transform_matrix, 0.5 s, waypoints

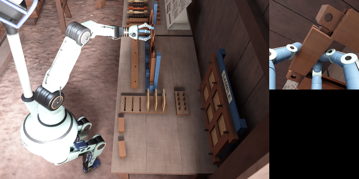R 705 1 282, 76 -65 1, 3 2 -100, 24, tips 0 -32 146, 7 12 142, -8 12 142. Base. Camera -136 -850 1289, 37 46 -81, 77 -63 0
matrix: -0.651 0.031 0.758 0.705 -0.758 0.018 -0.652 0.001 -0.034 -0.999 0.012 0.282; gripper: 0.024; thumb: 0.000 -0.032 0.146; index: 0.007 0.012 0.142; middle: -0.008 0.012 0.142
base: 0.000 0.000 0.000

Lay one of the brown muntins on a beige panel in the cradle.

matrix: -0.652 0.002 0.758 0.705 -0.758 -0.017 -0.652 0.001 0.011 -1.000 0.013 0.267; gripper: 0.009; thumb: 0.000 0.004 0.126; index: 0.007 -0.015 0.132; middle: -0.006 -0.015 0.132
